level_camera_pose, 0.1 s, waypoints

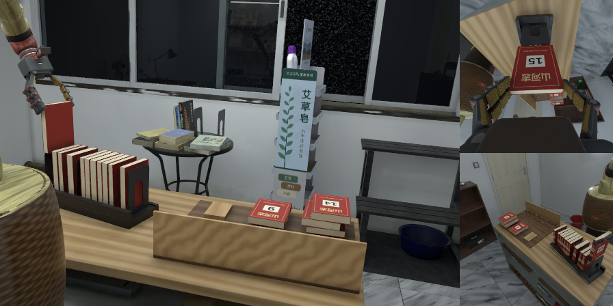R -564 267 1400, 51 82 -26, 46 0 89, 112. Base. Camera 588, 1 27 96, 100 -5 0
R359567600551582474546500589112 B500500500

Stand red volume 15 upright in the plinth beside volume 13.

R357591601550583473547500588103 B500499500
